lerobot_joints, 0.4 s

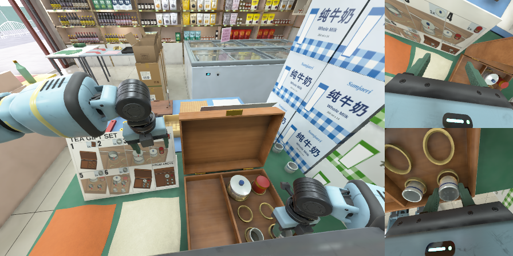R joints 34 77 -51 136 65 -83 56, 221 -334 62, -21 0 -98, 1 -100 0, 44. L joints 118 30 -92 110 87 -90 90, 463 102 279, 17 3 -98, 17 -99 0, 85. Torso joints 458. Base. Head -6 42. Camera 165 -8 631, 74 -7 -67, -10 -100 0
{"right_j1.pos": 34.2, "right_j2.pos": 77.1, "right_j3.pos": -50.5, "right_j4.pos": 136.4, "right_j5.pos": 64.7, "right_j6.pos": -82.5, "right_j7.pos": 55.7, "right_grip.pos": 40, "left_j1.pos": 117.6, "left_j2.pos": 30.1, "left_j3.pos": -92.0, "left_j4.pos": 110.5, "left_j5.pos": 86.6, "left_j6.pos": -89.6, "left_j7.pos": 90.1, "left_grip.pos": 77, "t1.pos": 458.0, "forward.pos": 0.0, "left.pos": 0.0, "turn_left.pos": 0.0, "pan.pos": -5.6, "tilt.pos": 42.4}

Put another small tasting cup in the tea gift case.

{"right_j1.pos": 32.9, "right_j2.pos": 75.4, "right_j3.pos": -51.7, "right_j4.pos": 134.1, "right_j5.pos": 62.1, "right_j6.pos": -81.3, "right_j7.pos": 55.0, "right_grip.pos": 35, "left_j1.pos": 117.6, "left_j2.pos": 30.1, "left_j3.pos": -92.0, "left_j4.pos": 110.5, "left_j5.pos": 86.6, "left_j6.pos": -89.6, "left_j7.pos": 90.1, "left_grip.pos": 77, "t1.pos": 458.0, "forward.pos": -0.1, "left.pos": -0.1, "turn_left.pos": 0.0, "pan.pos": -5.7, "tilt.pos": 42.4}
